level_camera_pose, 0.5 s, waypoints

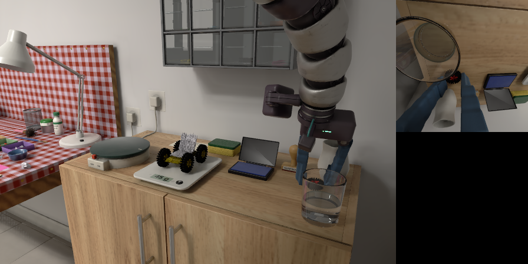R 247 304 628, 7 93 35, -95 -5 32, 43. Camera 343, 0 29 96, 100 2 0
R562576407507593535405495532043

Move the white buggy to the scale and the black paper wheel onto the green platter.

R538553419506593536405495529040
